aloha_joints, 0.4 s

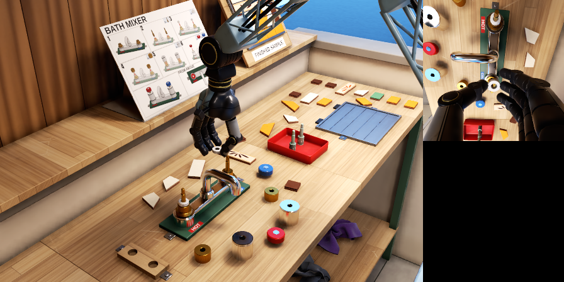R joints 10 34 0 97 1 46 -9, 756 -112 177, 5 0 -100, 100 -2 5, 24, tips 0 -23 176, 30 20 178, 0 24 179, -30 19 178. Torso joints 574. Camera 111 793 820, 52 -70 -49, -81 -59 -2
[0.166, 0.596, 0.004, 1.689, 0.010, 0.811, -0.153, 0.16, 0.000, -0.023, 0.176, 0.030, 0.020, 0.178, 0.000, 0.024, 0.179, -0.030, 0.019, 0.178, 0.574]

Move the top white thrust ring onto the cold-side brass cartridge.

[0.233, 0.640, 0.001, 1.677, 0.013, 0.779, -0.224, 0.06, 0.000, -0.022, 0.175, 0.030, 0.021, 0.178, 0.000, 0.019, 0.177, -0.030, 0.020, 0.178, 0.574]
